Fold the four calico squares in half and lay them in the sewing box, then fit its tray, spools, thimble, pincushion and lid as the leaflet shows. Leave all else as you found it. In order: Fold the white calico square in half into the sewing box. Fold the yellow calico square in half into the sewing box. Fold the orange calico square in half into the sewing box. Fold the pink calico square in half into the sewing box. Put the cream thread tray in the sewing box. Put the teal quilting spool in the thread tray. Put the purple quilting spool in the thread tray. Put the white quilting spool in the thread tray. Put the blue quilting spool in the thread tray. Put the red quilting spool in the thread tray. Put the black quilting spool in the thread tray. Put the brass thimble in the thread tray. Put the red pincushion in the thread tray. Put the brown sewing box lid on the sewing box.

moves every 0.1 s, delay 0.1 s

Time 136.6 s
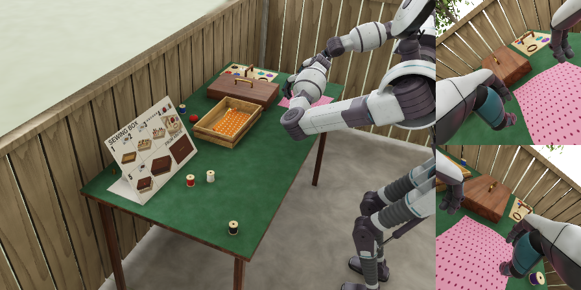C535 R629765782499600499415500552052t521522653i530594655m505594655e761674765 L604769739500600499586500448034t521469653i530415655m506415654e584735620

R518509507 L518521507e495483510
R515508506 L515520505e499490508
R511507504 L511517503e503499504
R507504502499500500500 L507511502
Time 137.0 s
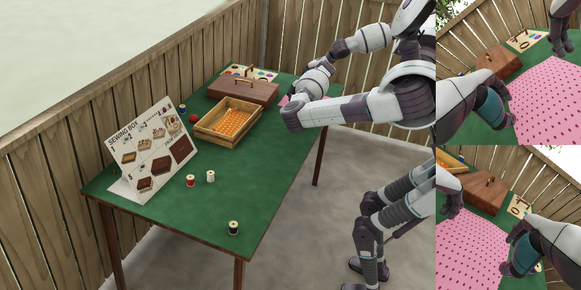C535 R636769785498600498415499553052t521522653i530594655m505594655e766671763 L612778742500600499585500448034t521469653i530415655m506415654e583729624

R504502501 L503506501
R502501500
hold
hold
hold
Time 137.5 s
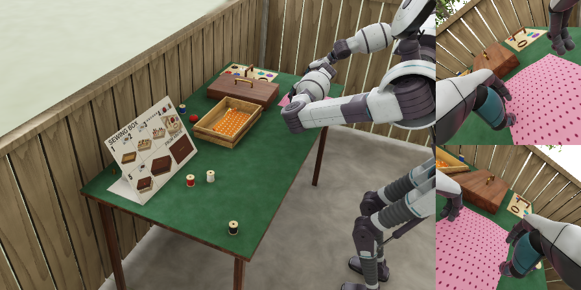C535 R638769786498600497415500553052t521522653i530594655m505594655e767670762 L613780742500600499585500448034t521469653i530415655m506415654e584730625

L500502500
L499506501501500500500
L498508501
L498509500
L499508500
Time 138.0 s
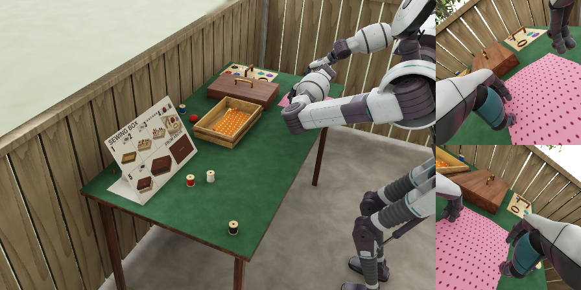C535 R638769786498600497415500553052t521522653i530594655m505594655e767670762 L612782743500600500585500448034t521469653i530415655m506415654e585731624

L500506500
L500504500
L500504500
L500504500
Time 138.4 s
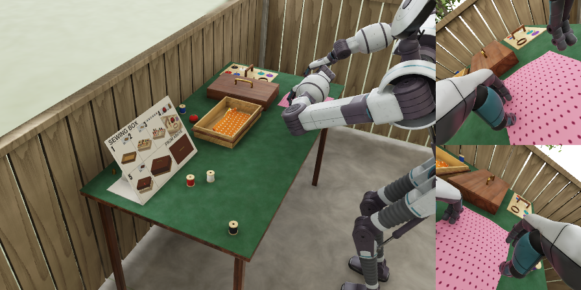C535 R638769786498600497415500553052t521522653i530594655m505594655e767670762 L612785743500600500585500448034t521469653i530415655m506415654e585732624

L500504500
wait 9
Lm500500501
Lt500496500i500503500m500503500
Lt500495500i500504500m500505500
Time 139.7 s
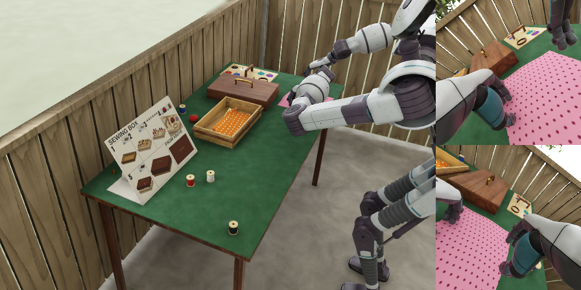C535 R638769785498600498415500553052t521522653i530594655m505594655e767670762 L612785743500600500585500448034t521469653i530415654m506415654e585733624

Li500505500m500505500
L500504500t500494500i500505500m500505500
Li500505500m500505500
Lt500494500i500506500m500505500
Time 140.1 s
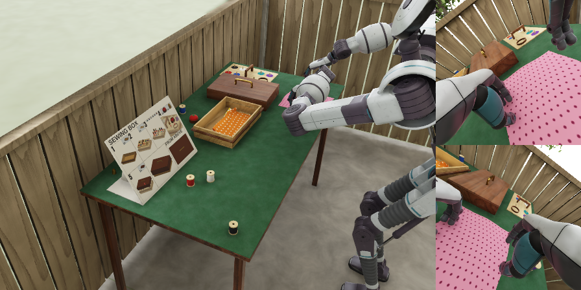C535 R638769785498600498415500553052t521522653i530594655m505594655e767670762 L612785743500600500585500447027t521467654i530419655m506420654e585733624

Lt501493500i500506500m500505500
L499504500t501492499i500506500m500505500
Lt501491499i500506500m500505500
Lt500491499i500506500m500505500
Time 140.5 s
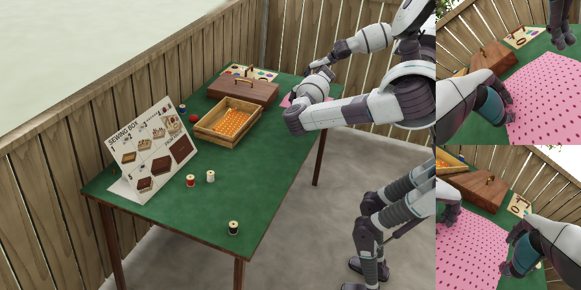C535 R638769785498600498415500553052t521522653i530594655m505594655e767670762 L613785743501600500585499447017t521464654i530426655m506427655e585733624

Li500507500m500505500
Lt500495500i500507500m500505500
Lt500495500i500502499m500505500
L501504499t500495500m500505500
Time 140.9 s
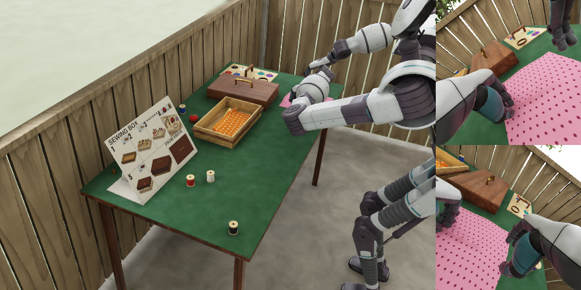C535 R638769785498600498415500553052t521522653i530594655m505594655e767670762 L612784743500600501585500448002t521455653i530432656m506433655e585732624

Lt500494500m500505500
Lt500493499m500501499
Lt501491497i500508498m500504498
Lt502483494i499513496m500507497
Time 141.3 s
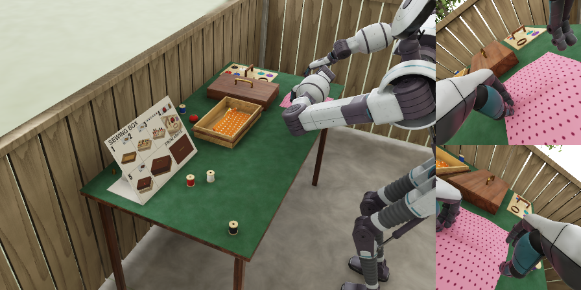C535 R638769785498600498415500553052t521522653i530594655m505594655e767670762 L612784743500600500585500447000t521452654i530432655m506436655e585732624

Lt502477491i499517494m501509496
hold
hold
hold
Lm500508496
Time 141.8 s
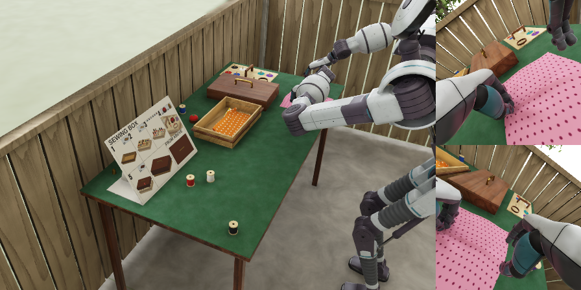C535 R638769785498600498415500553052t521522653i530594655m505594655e767670762 L612785743500600501585500448000t522448653i530436655m506438655e585733624

hold
L500504500
Li499515494
hold
